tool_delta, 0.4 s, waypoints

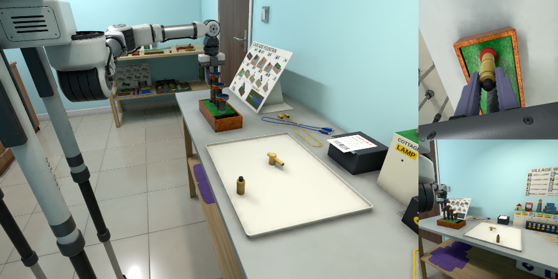R 2 314 1123, 0 100 0, 96 0 28, 20. Base. Camera 1262, -2 48 88, 100 4 0

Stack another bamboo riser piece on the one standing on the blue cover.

R500500500500500500510 B500500500
